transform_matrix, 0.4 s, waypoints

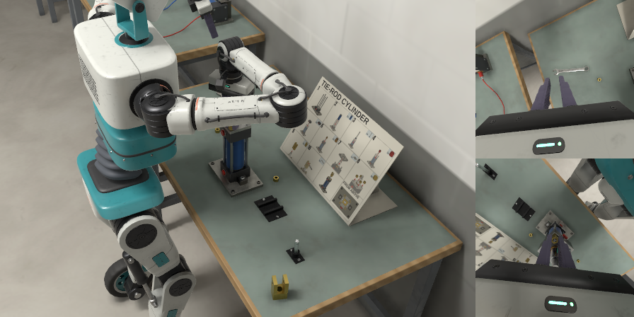R 317 -87 248, 1 0 -100, -56 83 0, 16. L 468 368 310, 33 10 -94, -18 -97 -16, 23. Base. Camera -292 -1310 1278, 35 68 -65, 89 -45 1
right matrix: -0.828 -0.561 0.007 0.317 -0.561 0.828 0.001 -0.087 -0.006 -0.004 -1.000 0.248; gripper: 0.016
left matrix: 0.928 -0.179 0.327 0.468 -0.222 -0.970 0.097 0.368 0.300 -0.163 -0.940 0.310; gripper: 0.023
base: 0.000 0.000 0.000

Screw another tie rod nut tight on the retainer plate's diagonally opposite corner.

right matrix: -0.941 0.337 0.003 0.317 0.337 0.941 -0.002 -0.086 -0.004 -0.001 -1.000 0.247; gripper: 0.000
left matrix: 0.927 -0.181 0.329 0.468 -0.224 -0.970 0.098 0.368 0.301 -0.165 -0.939 0.310
